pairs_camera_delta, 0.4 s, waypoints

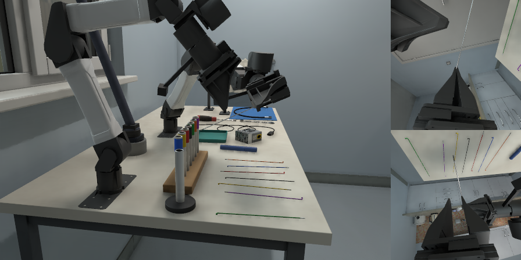R 62 -60 700, 64 73 25, -5 -28 96, 24. L 153 -62 722, 2 32 -95, 40 87 30, 1. Camera 335, 0 -97 -24

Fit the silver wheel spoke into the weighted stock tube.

R: position x=-85 y=+32 z=-98 rotation rx=+2.5 ry=+12.9 rz=+14.7 grip=-1 | L: position x=-40 y=-24 z=-38 rotation rx=+3.5 ry=-0.7 rz=-16.2 grip=-1
